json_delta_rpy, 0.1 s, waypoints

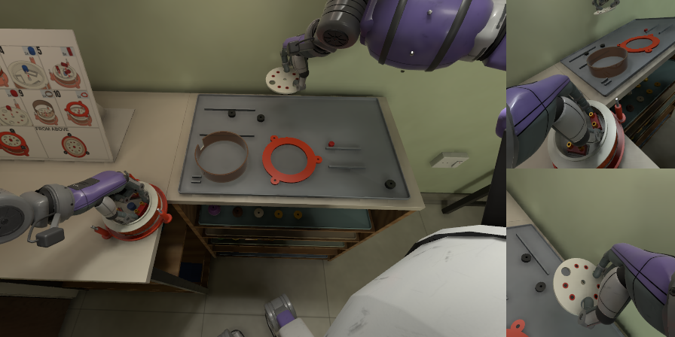R 513 -356 133, -1 0 -100, 99 -17 -1, 24, tips 16 20 107, 16 73 108, 7 44 67, -10 42 60. L 417 94 45, -20 -21 -96, -65 76 -4, 15, tips 15 -26 125, 15 -67 125, 7 -43 68, -10 -41 60. Base. Head -29 60. Camera 131 -33 532, 44 -25 -86, -49 -87 0

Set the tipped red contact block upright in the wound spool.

{"right": {"position": {"x": 0.1, "y": 0.9, "z": -0.4}, "rotation": {"roll": 0.3, "pitch": -0.2, "yaw": 0.1}, "grip": 0.20, "thumb": {"thumb_x": -0.1, "thumb_y": 2.0, "thumb_z": -0.9}, "index": {"index_x": 0.4, "index_y": -3.0, "index_z": -1.0}, "middle": {"middle_x": 0.0, "middle_y": 0.0, "middle_z": 0.1}, "ring": {"ring_x": 0.0, "ring_y": 0.0, "ring_z": 0.1}}, "left": {"position": {"x": -0.3, "y": -1.1, "z": 0.0}, "rotation": {"roll": -0.4, "pitch": 0.5, "yaw": 0.0}, "grip": 0.00, "thumb": {"thumb_x": 0.1, "thumb_y": -3.4, "thumb_z": -0.5}, "index": {"index_x": 0.6, "index_y": 3.3, "index_z": 0.0}, "middle": {"middle_x": 0.0, "middle_y": 0.0, "middle_z": 0.4}, "ring": {"ring_x": 0.0, "ring_y": 0.4, "ring_z": 0.3}}, "base": {"forward": 0.0, "left": -0.4, "turn_left": 0.0}, "head": {"pan": -0.5, "tilt": -0.7}}
